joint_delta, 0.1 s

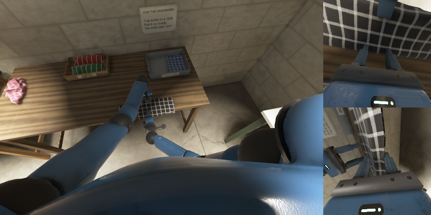R joints -45 -3 76 -70 -42 -3, 501 3 1, 90 0 -44, -44 0 -90, 42. L joints -22 39 44 0 -83 22, 604 4 33, 0 0 -100, 0 100 0, 49. Torso joints 748. Base. Camera 94 -13 836, 47 -9 -88, -19 -98 0

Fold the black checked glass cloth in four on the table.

R495491521512491486496 L500504486500510500500 B500500500
